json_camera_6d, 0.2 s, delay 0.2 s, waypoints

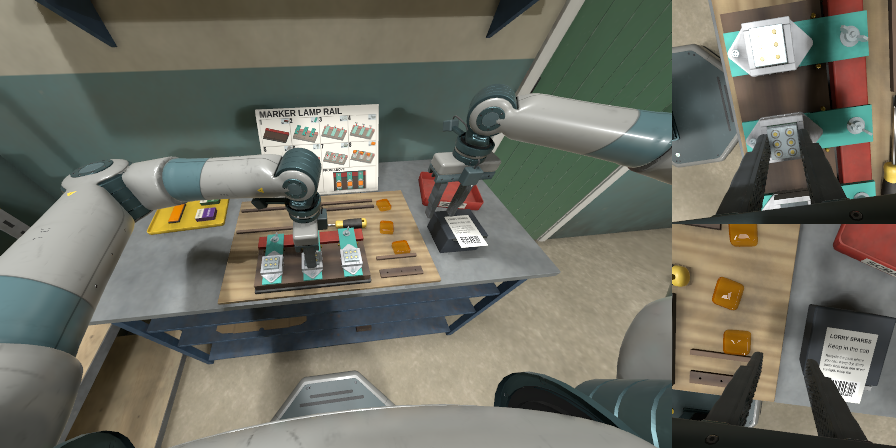R 278 -34 597, 0 66 76, 99 -8 7, 49. L -64 84 580, 0 65 76, -11 -75 65, 33. Base. Camera 579, 0 -66 -76
{"right": {"position": [0.278, -0.034, 0.597], "rotation": [-0.104, -0.751, 0.652, 0.995, -0.080, 0.066], "gripper": 0.049}, "left": {"position": [-0.064, 0.084, 0.580], "rotation": [-0.994, 0.078, -0.070, -0.105, -0.754, 0.649], "gripper": 0.033}, "base": [0.000, 0.000, 0.000]}

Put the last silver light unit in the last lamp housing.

{"right": {"position": [0.261, -0.020, 0.604], "rotation": [-0.107, -0.751, 0.651, 0.994, -0.082, 0.069], "gripper": 0.053}, "left": {"position": [-0.064, 0.085, 0.581], "rotation": [-0.994, 0.078, -0.071, -0.105, -0.754, 0.648], "gripper": 0.045}, "base": [0.000, 0.000, 0.000]}
